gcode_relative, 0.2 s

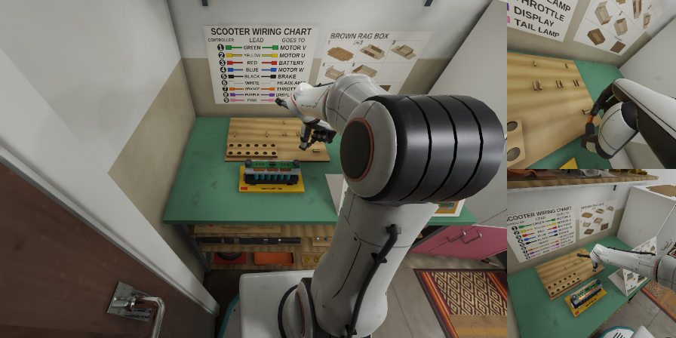R 629 -116 77, -1 0 -100, 60 -80 0, 8, tips 25 45 154, 25 85 156, 9 64 89, -14 60 80, -31 59 72. Base. Camera 20 152 635, 66 -3 -75, -5 -100 0

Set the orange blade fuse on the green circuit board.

G91 G1 X-9.8 Y15.6 Z8.2 A0.0 B0.3 C12.4 S0.0
